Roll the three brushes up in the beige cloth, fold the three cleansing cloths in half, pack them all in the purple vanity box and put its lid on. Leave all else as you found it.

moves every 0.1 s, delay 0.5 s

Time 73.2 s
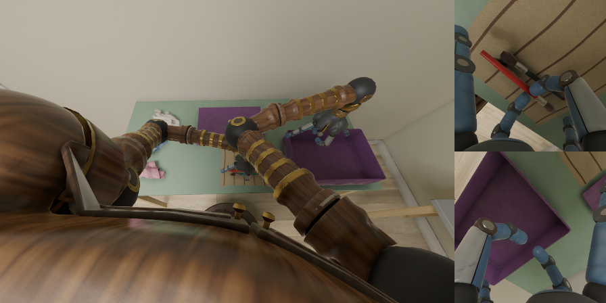C564 R609660350500600500498500600022t500479663i644500659m500520663r354500658e511605317 L526711324500600500495500600005t500512662i632500669m500487663r379500675e423637342 E517563

hold
hold
hold
hold
hold
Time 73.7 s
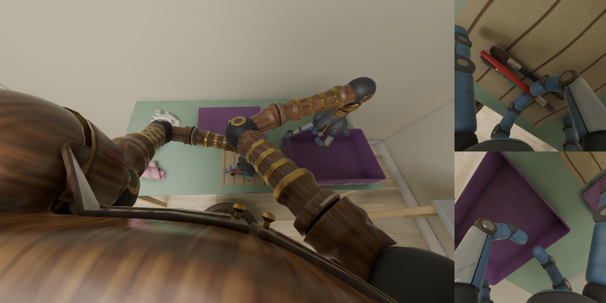C564 R609660350500600500498500600022t500479663i644500659m500520663r354500658e511605317 L529715324500600500497500600005t500512662i632500669m500487663r379500675e427638342 E517563

L500500499
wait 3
L500501499
L500502499
L500502499
L500502499m500503498
Lt500499499m500501499
Lt500501500m500499500
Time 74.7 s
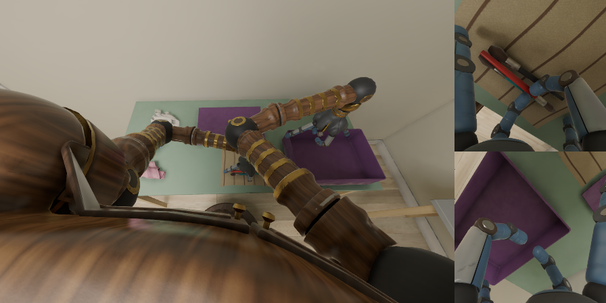C564 R609660350500600500498500600022t500479663i644500659m500520663r354500658e511605317 L530715324500600500497500600005t500512662i632500669m500487663r379500675e428638342 E517563

Lt500502500
Lt500503500i501500499m500497500r498500499
Lt500505500i507500494m500496500r487500492
Li510500492r484500490
Li511500491r484500489
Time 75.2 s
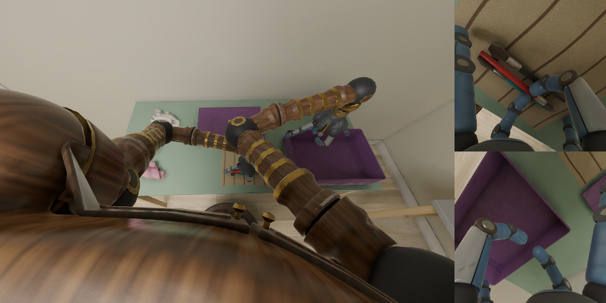C564 R609660350500600500498500600022t500479663i644500659m500520663r354500658e511605317 L530716324500600500497500600005t500512662i632500669m500487663r379500675e428639342 E517563

Li509500493r487500490
L501500499r491500493
Li505500496r494500495
L500500499i505500496m500499500r497500497
L500500499i505500495
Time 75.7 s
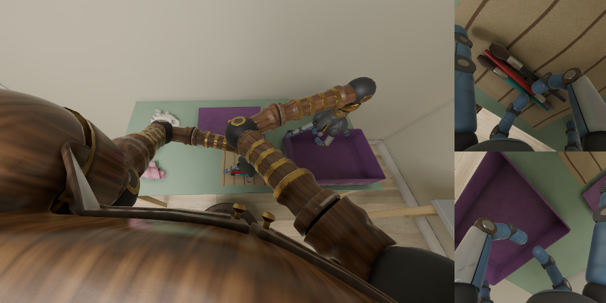C564 R609660350500600500498500600022t500479663i644500659m500520663r354500658e511605317 L530716324500600500497500600015t500517662i635500667m500483662r366500667e428639342 E517563

Li504500496
Li504500496
Li503500497r499500500
hold
hold
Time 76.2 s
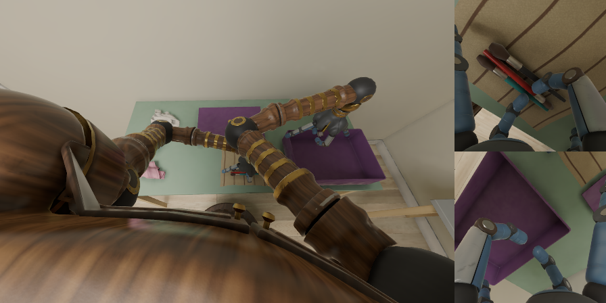C564 R609660350500600500498500600022t500479663i644500659m500520663r354500658e511605317 L530716324500600500497500600016t500518662i642500661m500483663r355500658e428639342 E517563

L500495499t500502500i503500497m500498500
L499489499500499500500t500503500i503500497m500497500e498501499
L498484499500498500500t500504500i503500497m500496500
L498480498500497500500i503500497
L498480498500497500500t500504500i503500497m500496500
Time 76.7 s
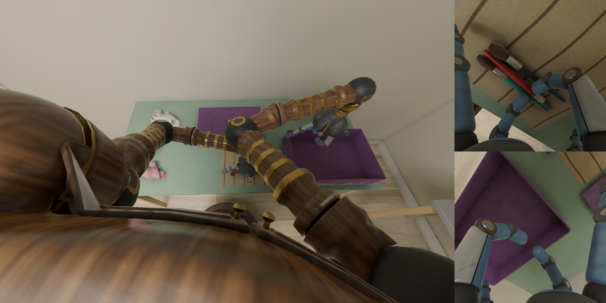C564 R609660350500600500498500600022t500479663i644500659m500520663r354500658e511605317 L530716324500600500497500600016t500518662i641500662m500482663r353500657e428639342 E517563

L497482498500497500500i503500497
L494486498500495501500t500504500m500496500
L491489496500492501500i505500496
L487491494500490500500t500502500i506500495m500497500
L484492492500489500500
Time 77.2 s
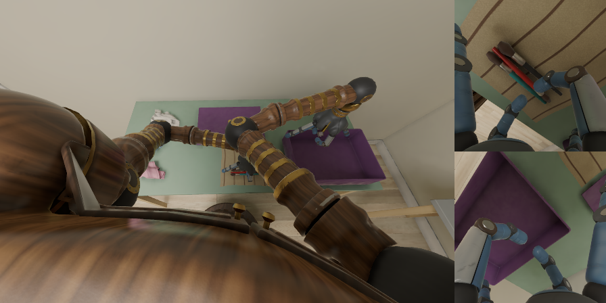C564 R609660350500600500498500600022t500479663i644500659m500520663r354500658e511605317 L529709324500600500494500600024t500522662i638500664m500478662r354500658e427638342 E517563

L489495494500493501500i505500496e490513483
Li505500496e498520478
Li505500496e501522476
Li504500496e502521476
Le503519476
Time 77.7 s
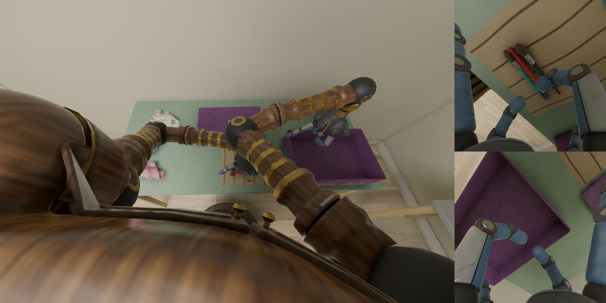C564 R609660350500600500498500600022t500479663i644500659m500520663r354500658e511605317 L524702322501600500480500598033t500527662i639500663m500474662r354500658e422639340 E517563

Li503500497e503519476
Li503500497e504518476
Le505518476
Le506517475
Li503500497e507516475
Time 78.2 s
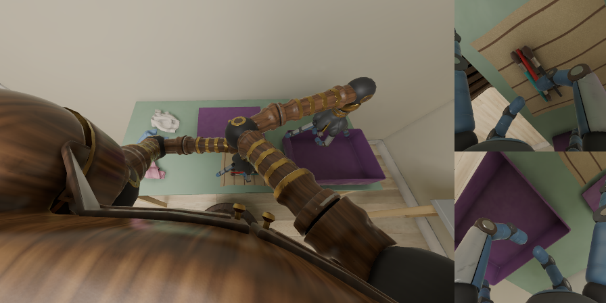C564 R609660350500600500498500600022t500479663i644500659m500520663r354500658e511605317 L522702322500600499476501597034t500527662i643500660m500473662r354500658e420648328 E517563

Le508515475
Li503500497e508514476
L497498498501498500500t500502500i503500497m500499500e503509481
L487495494501493500500i503500497e488498498
L481494492501490500500t500503500i506500495m500498500e478490510
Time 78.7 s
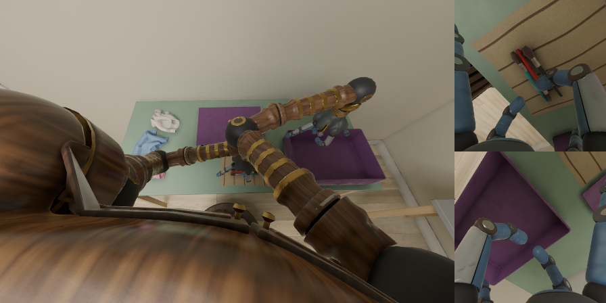C564 R609660350500600500498500600022t500479663i644500659m500520663r354500658e511605317 L522702322500600499476501597034t500527662i641500662m500473662r354500658e422658315 E517563

L486496495500493500500e485492509
Li507500493
Li503500497
L501500498i502500498
Li504500496
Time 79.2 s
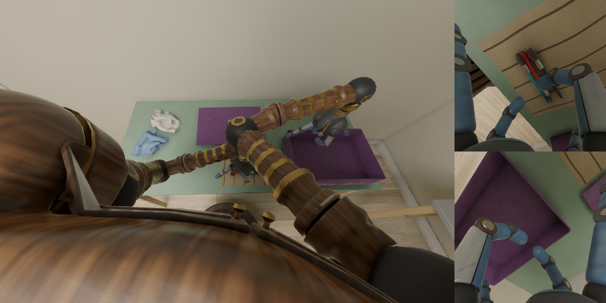C564 R609660350500600500498500600022t500479663i644500659m500520663r354500658e511605317 L518700321500600500470500595037t500529662i639500664m500472663r354500658e421663305 E517563

hold
R500498499 L500498499i504500496
R500494499e501492502 L500494499i504500496e502495501
R501487498e501484502 L501487499e502487501
R501480498e502480501 L501480499e502481501
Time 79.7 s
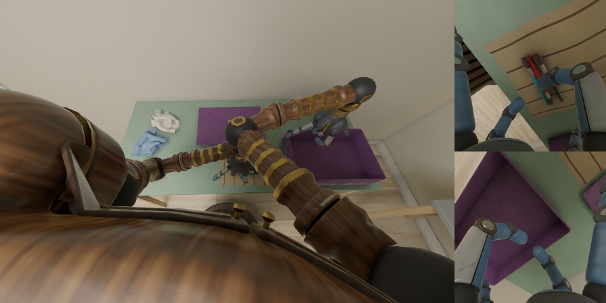C564 R609660350500600500498500600022t500479663i644500659m500520663r354500658e511605317 L516700320500600500466500594040t500530662i643500660m500471663r354500658e417661307 E517563

R501474498e502479502 L500475499e503480501
R500476499e502479502 L500476498e503481501
R500480499e502481501 L501480498e502481501
R501482499e502482500 L501481499e502480501
R501480498e502480501 L500480499e501480501
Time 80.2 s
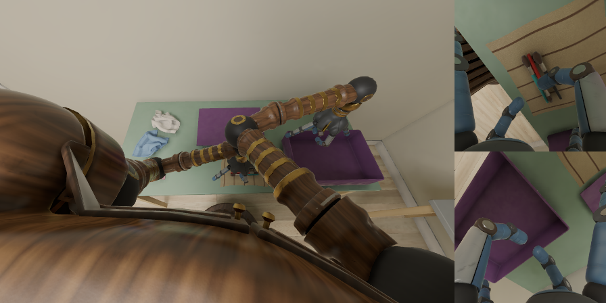C564 R609660350500600500498500600022t500479663i644500659m500520663r354500658e511605317 L516699320500600500466500594040t500530662i643500660m500471663r354500658e418662307 E517563

R501480498e502480501 L500481499e501481500
R500481498e502482501 L500481499e501481500
R500481499e502482500 L501481499e502481500
R501483499e502482500 L501483499e501480500
R501488499e502484500 L500488499e499481500
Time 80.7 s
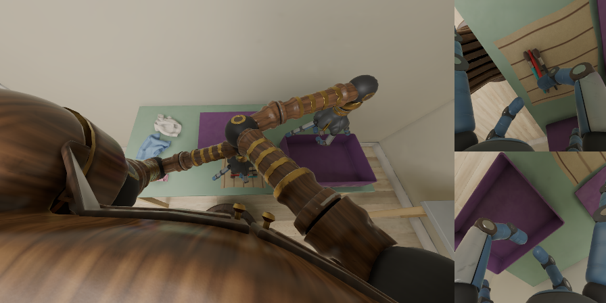C564 R609658350500600500498500600022t500479663i644500659m500520663r354500658e511604318 L516698320500600500466500594040t500530662i643500660m500471663r354500658e418662308 E517563

hold
hold
hold
hold
L501499498
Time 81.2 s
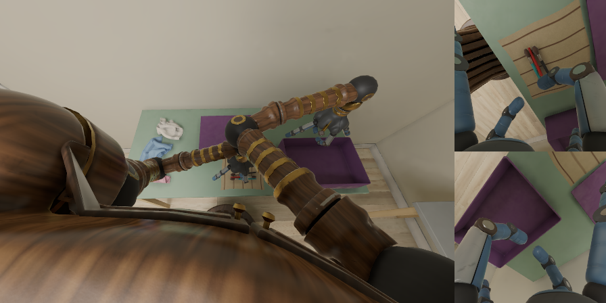C564 R609659350500600500498500600022t500479663i644500659m500520663r354500658e511605318 L516699320500600500466500594040t500530662i643500660m500471663r354500658e418662307 E517563

hold
Re499489504
Re498482506
hold
hold
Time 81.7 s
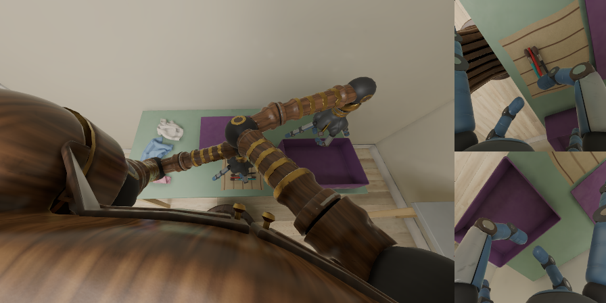C564 R609660350500600500498500600022t500479663i644500659m500520663r354500658e511604317 L516700320500600500466500594040t500530662i643500660m500471663r354500658e418661307 E517563

hold
hold
B497494508
B492482524
B487469541
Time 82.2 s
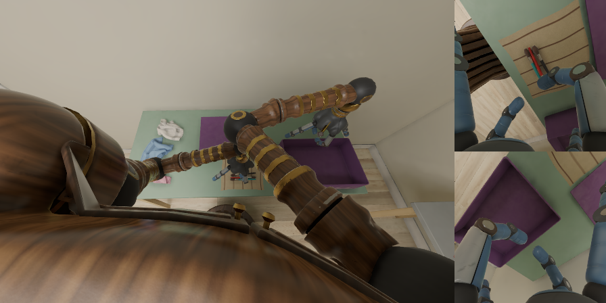C564 R609660350500600500498500600022t500479663i644500659m500520663r354500658e510600319 L516700320500600500466500594040t500530662i643500660m500471663r354500658e418661307 E517563

B483459553
B480453561
B480451564
B481454561
B484461553
B488471539
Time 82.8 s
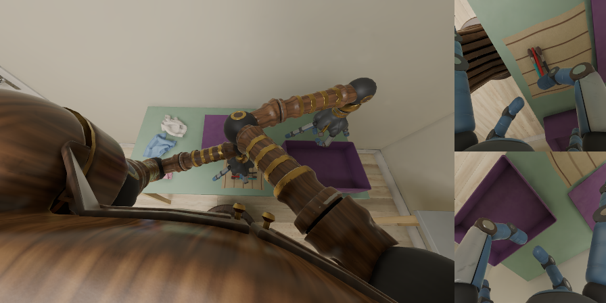C564 R610660349501600499498501600022t500479663i644500659m500520663r354500658e512600317 L517700318501600499466501594040t500530662i643500660m500471663r354500658e419661305 E517563

B494484522
hold
hold
hold
hold
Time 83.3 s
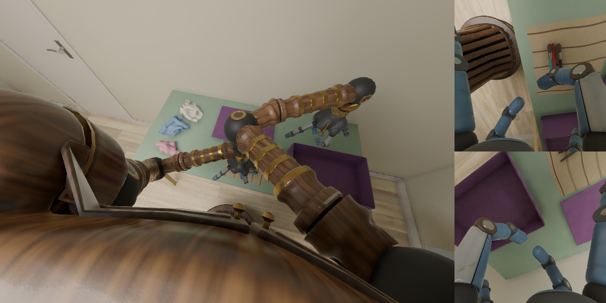C563 R609660351500600500498500600022t500479663i644500659m500520663r354500658e509600320 L516700321500600500466500594040t500530662i643500660m500471663r354500658e417661309 E517563

hold
R502499496
hold
hold
hold
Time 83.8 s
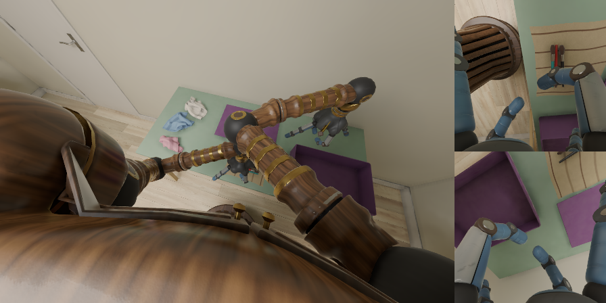C564 R609661350500600499498501600022t500479663i644500659m500520663r354500658e510600318 L516700320500600500466500594040t500530662i643500660m500471663r354500658e418661307 E517563

hold
E492499
E471498
E446497
E433496
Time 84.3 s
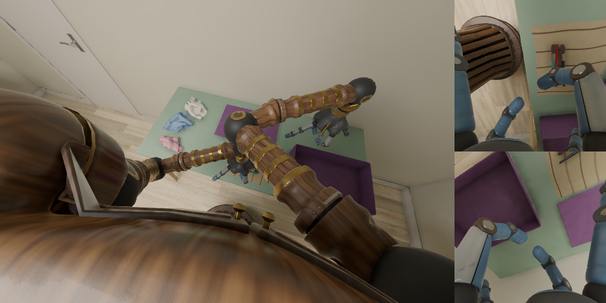C564 R609660350500600500498500600022t500479663i644500659m500520663r354500658e510600319 L516700320500600500466500594040t500530662i643500660m500471663r354500658e417661307 E517563

E443497
hold
hold
hold
hold
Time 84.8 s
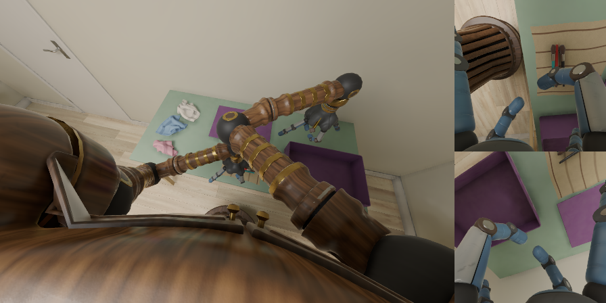C563 R597660360500600500488500599022t500479663i644500659m500520663r354500658e501600319 L507700321500600500457500590040t500530662i643500660m500471663r354500658e411661299 E511563

hold
hold
hold
Lt500503503m500496503
Lt500519513m500480513
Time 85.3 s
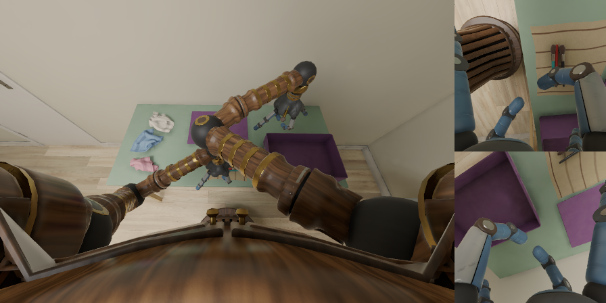C563 R570661376500600500468500595022t500479663i644500659m500520663r354500658e484600318 L490700320500600500440500580040t500530662i643500660m500471663r354500658e399661280 E500562

Lt500548520m500450520
Lt500561514m500432513
Lt500553503m500446503
Lt500535496m500465496
Lm500484497
hold
Lt500503499
Lt500501500
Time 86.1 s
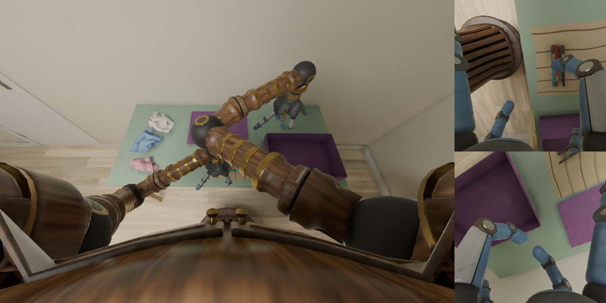C563 R570661376500600500468500595022t500479663i644500659m500520663r354500658e484600318 L490700320500600500440500580129t500575683i643500660m500426683r354500658e399661280 E500562

Rt500494505m500506505
Rt500473515m500529516
Rt500445520m500557520
Rt500429512m500575511
Rt500441500
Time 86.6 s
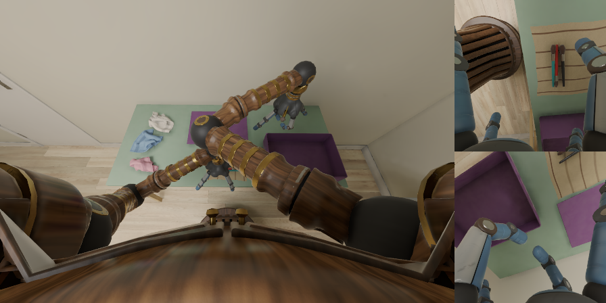C563 R570661376500600500468500595022t500479663i644500659m500520663r354500658e484600318 L490700320500600500440500580195t500610679i643500660m500390679r354500658e399661280 E500562

Rt500464495m500537495
hold
hold
Rt500502499m500500499 L501500499500499500500t500498500i503500497m500501500e499498504
Rt500505500i502500498 L501500499500497500500t500497501m500503501e496496507
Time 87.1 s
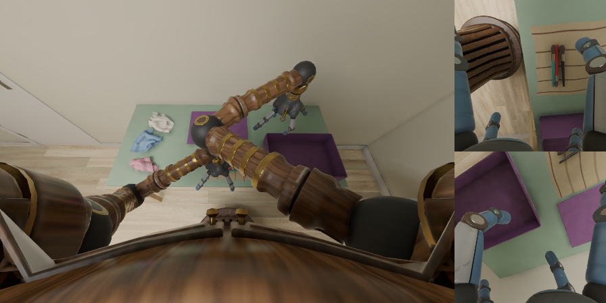C563 R570661376500600500468500595127t500426684i644500659m500573684r354500658e484600318 L490700320500600500440500580195t500610679i643500660m500390679r354500658e399661280 E500562

Rm500496500 L500500499500497500500t500493502i501500499m500510503r502500502e495495508
R501500498500501500500t500505501i501500499m500496502r501500501 L500500499500497500500t500495500i503500497m500504500r500500499e495495507
Rt500501500i502500498m500498500r499500500 L500501499500497500500m500502499e495495507
Rt500503500m500496500 L500501499500496500500t500499499m500500498r499500499e495495507
Rt500502499i503500497m500498499 L499501499500496500500t500498500m500502499r497500497e495495507
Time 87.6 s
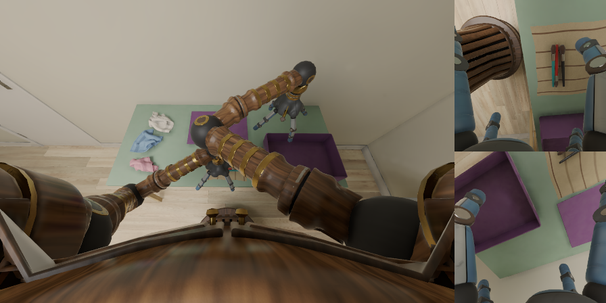C563 R570661376500600500468500595196t500391679i644500659m500609679r354500658e484600318 L490700320500600500439500579195t500610679i643500660m500390679r354500658e399661280 E500562

R501500498t500503499m500497499 L499502500500496500500t500497500m500503500e494495506
R501500498500501500500t500503500m500497500 L499502500500496500500t500496500m500504500e494495506
R501501498t500503500m500496500 L499502499500495500500m500504500e494494506
Rt500503500m500496500 L498503499500495500500t500497500m500504500e494494506
Rt500505500m500496500 L498503500500495500500t500495500m500504500e494495506
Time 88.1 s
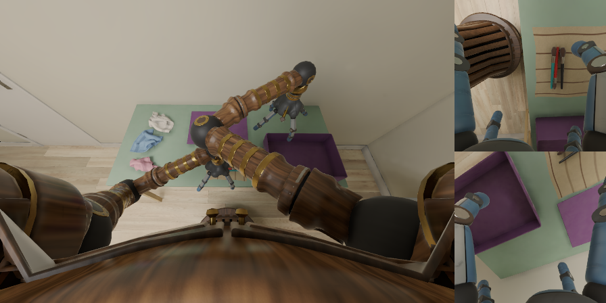C563 R570661376501600500469501595187t500397679i643500661m500603680r353500657e484600318 L490701320500600500434500575187t500603679i642500661m500397679r358500661e396658284 E500562

R500500498500501500500t500503500m500496500 L499503500500495500500t500493500m500504500e495495505
Rt500504500m500496500 L498503500500495500500t500496499e495494505
R501501498t500502500m500496500 L498503500500495500500t500494499m500504499e494494505
R501501497t500504500m500496500 L498504500500495500500t500498500m500506500e494495505
R501501497501501500500t500507500m500496500 L498504500500494500500t500497500m500504500e494495505
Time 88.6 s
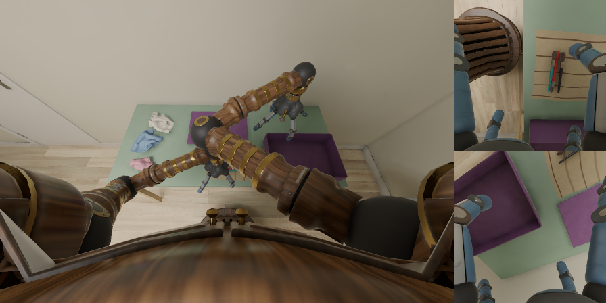C563 R570661376501600500470501595176t500402679i642500661m500598679r355500658e484600317 L488703321500600500428500569176t500598679i642500661m500403679r358500661e393655287 E500562

Rt500505500m500496500 L497504500500494500500t500497500m500505500e494495504
R501500498500501501500t500507500m500496500 L497504500500494500500t500496500m500505500e496498500
R501500498t500503500m500493500 L497504500500494500500t500496500
R501501497500501500500t500506500m500496500 L498504500500494500500t500498500m500505500
R501501497t500507500m500496500 L498504501500494500500t500496500m500505500
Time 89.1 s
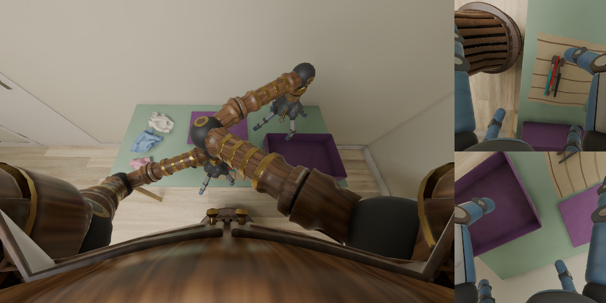C563 R570662375501600499471501596164t500408679i642500661m500592679r355500658e484601317 L487705321500600500421500562161t500589679i642500661m500409679r358500662e390652289 E500562

R501501497m500495500 L497505501500494500500t500492500m500505500
R501501498500501500500t500501500m500493500 L497505500500494500500t500495500m500505500
R501501498m500495500 L497505500500494500500t500493500m500505500
R501501498t500502500m500495500 L496505501500494500500t500498500m500505500
R501501497500501500500t500507500m500495500 L496505501500493501500t500494500m500505500
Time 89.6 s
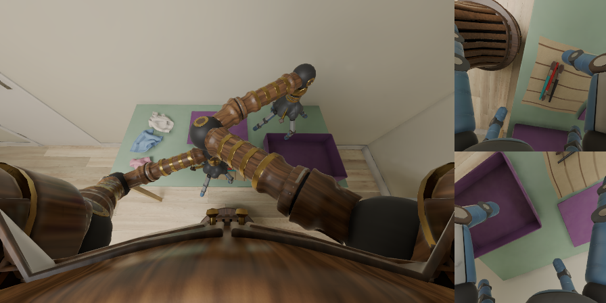C563 R570662375500600500473500596149t500417679i642500661m500585679r355500658e484601316 L485707322500600500415500552150t500585679i642500661m500415679r358500662e388651288 E500562

Rt500505500m500495500 L497505500500493501500t500498500m500505500
R501501497m500495500 L497505500501494500500t500498500m500505500
R501501497t500503500m500495500 L497505500501494500500t500496500m500505500
R501501497500501500500t500504500m500495500 L496505500500493500500m500505500
R501501498t500506500m500495500 L497506501500493500500t500495500m500505500
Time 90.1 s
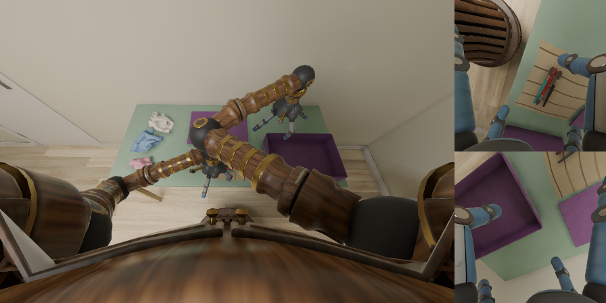C563 R570663374500600500474500597137t500421679i642500661m500578679r355500658e483601316 L483710323501600500409501542134t500576679i642500661m500423679r358500662e387653285 E500562

R501501498500501500500t500505500m500495500 L497506501500494500500t500495500m500505500
R501501497t500505500m500495500 L497505500500494500500t500495500m500505500
R501501497500501501500t500505500m500495500 L496505501500493500500t500495500m500505500
R501501497t500505500m500495500 L496505501500493500500t500495500m500505500e502504491
R501501498501501500500t500505500m500495500 L497505500500493501500t500495500m500505500
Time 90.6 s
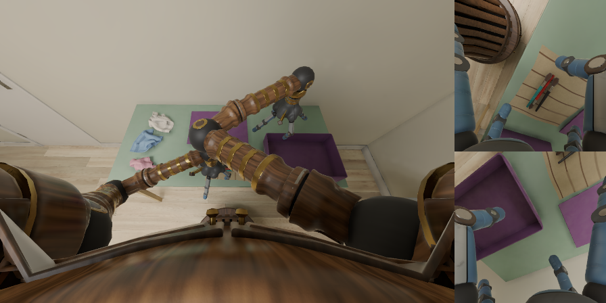C563 R570664373501600500475500597122t500429679i642500661m500570679r355500658e483602315 L480713324500600500404500529121t500571679i642500661m500430679r358500662e386654281 E500562

R501501498t500505500m500495500 L497505500500494501500t500495500m500505500
R500501498500501500500t500505500m500495500 L497505500500494500500t500495500m500505500
R500501498t500505500m500495500 L497505501501494500500t500495500m500505500
R500501498t500505500m500495500 L497505501501494500500t500495500m500505500
R501501497500501500500t500505500m500494500 L497504500500494500500t500495500m500505500
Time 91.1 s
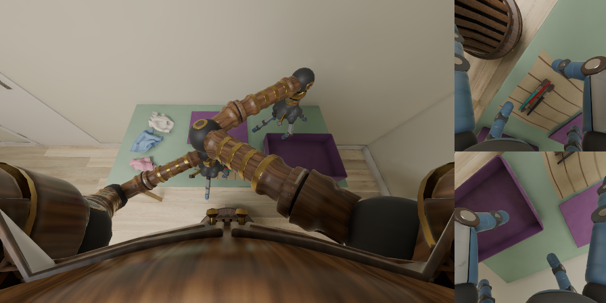C563 R569665373500600500477500597107t500437679i642500661m500563679r355500658e483602315 L478717325501600500401501517107t500563679i642500661m500437679r358500662e386655277 E500562

Rt500505500m500494500 L497504500500494500500t500495500m500505500
R501500498t500502499m500497499 L497504500500494500500t500498499m500504499r496500496
R501501498t500506499i502500498m500491498r501500501 L497504500500494500500t500494499i502500498m500509498r498500498
R501501498500501500500t500505500i504500496m500495500r499500499 L497504500500494501500t500496500i504500496m500504500r495500496
R501500498t500504501i504500496 L498504500500494501500m500503501
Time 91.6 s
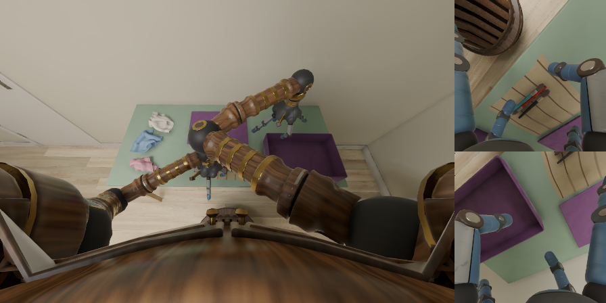C563 R569665372500600500478500598093t500444679i642500661m500556679r355500658e483602314 L476720326500600500400500505092t500556679i642500661m500444679r358500662e386657273 E500562

R501500498t500503501m500497501 L498504500500494500500t500497501m500502501
R501501497500501500500t500504500m500496500 L498503500500495500500t500496500m500504500
Rt500503499i504500496m500497499r499500499 L498503500500495500500t500496500m500505500
R501500498t500507498i502500498m500491497r501500501 L498503500501495500500t500495500m500505500
R501500498t500504500i505500496m500496500r499500498 L498503500501495500500t500496500m500505500e504504494
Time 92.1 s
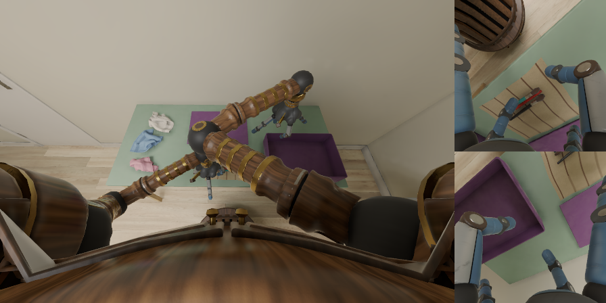C563 R569666371500600500480500598075t500452678i641500662m500547678r355500659e482603314 L474723326500600500400500493076t500548678i641500662m500453678r359500662e386657271 E500562

R501501498501501500500t500503501 L499502500500495500500t500496500m500505500
Rt500502501m500499502 L499502500500495500500t500495500m500505500
R501500498t500504501m500497501 L499502500500496500500m500505500
Rt500505500m500496500 L499502500500496500500t500496500m500505500
R501500498500501501500t500505500m500495500 L499502500500496501500t500495500m500505500
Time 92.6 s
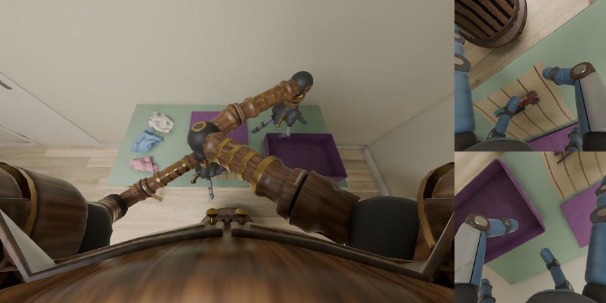C563 R569666371501600500481500598065t500458678i641500662m500542678r356500659e482603314 L472725327500600500401500483066t500543679i641500662m500457679r356500659e386658268 E500562

Rt500506500m500495500 L500501499500496501500m500505500
Rt500505500m500495500 L500501499500496500500t500495500m500505500
Rt500505500m500495500 L500501499500497500500t500495500m500505500
Rt500505500m500495500 L500500499500497500500t500495500m500505500
R501500499m500495500 L501499499500497500500t500499500m500502500
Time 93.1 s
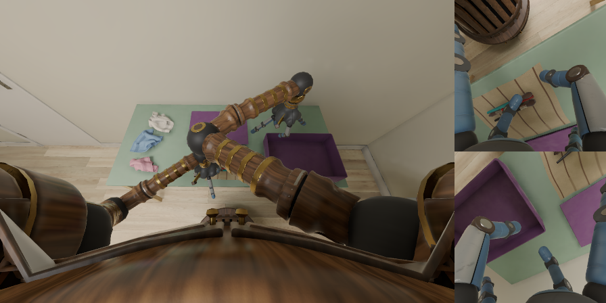C563 R569667371501600501482500598054t500464679i644500659m500537679r360500662e482603313 L471726327500600500403500474052t500536679i641500662m500464679r356500659e387659265 E500562

R501500499500501500500t500503499m500496499r495500495 Lt500496498i504500497m500507497r500500499
Rt500506497i499500501m500491496r497500497 Lt500498500i505500495m500502500r498500498
R501500498500500500500t500501500i502500498m500498500 Lt500497499i504500496m500505498r499500499
Rt500499501r497500498 Lt500494498i498500501m500509496r501500500
Rr497500497 Lt500501501i502500498m500499501r496500497
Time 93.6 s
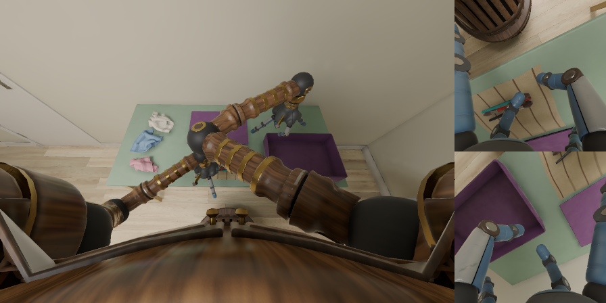C563 R569667370500600500483500598039t500472679i644500659m500530679r360500662e482603314 L471727327500600500405500468037t500528679i641500662m500472679r356500659e388660264 E500562

R502499499i503500497r495500496 Lm500496502
R502497499500500499500r495500495 Lt500503502i503500498r492500493
R503495498 Lr495500496
R503494498500500498500e499497500 Lr498500498
R504492498500500497500e498495500
